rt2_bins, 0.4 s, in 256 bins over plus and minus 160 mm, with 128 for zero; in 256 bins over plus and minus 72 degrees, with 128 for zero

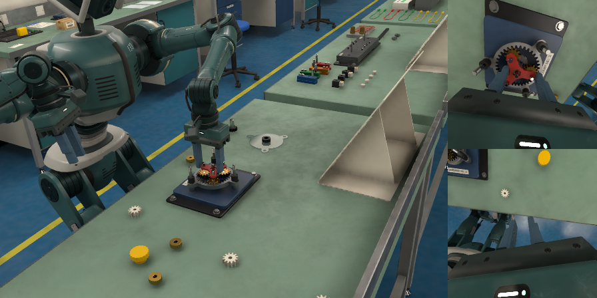R 277 -328 200, 21 7 -98, 35 -94 0, 24. L 450 -55 72, 0 0 -100, -100 -1 0, 54. Base. Camera 1059 -915 669, -48 74 -46, 85 52 -6

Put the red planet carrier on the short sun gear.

0 128 128 128 128 128 128 200 128 128 125 128 128 128 142 128 128 128
